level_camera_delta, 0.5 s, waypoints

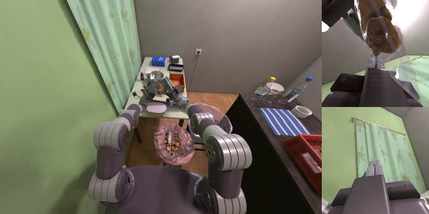R 32 389 584, -58 -69 44, 61 0 79, 6. L -42 411 592, 45 -85 28, -37 11 92, 6. Base. Head 5 48. Camera 1496, 0 74 67, 100 0 0

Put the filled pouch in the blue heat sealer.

R499507500500500500501 L493493503503500515501
